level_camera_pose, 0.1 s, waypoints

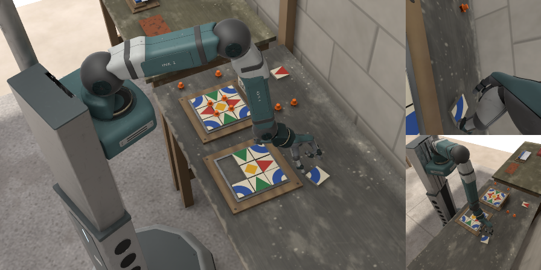R 256 1290 992, 37 83 -42, 75 1 66, 44, tips 15 7 124, 15 87 126, 6 44 74. Base. Camera 1340, -6 75 66, 100 7 0
R564822498537583458575501566044t500500500i500500500m500500500 B500500500

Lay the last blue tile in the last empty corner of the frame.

R566824497538582458575500566044t499501500
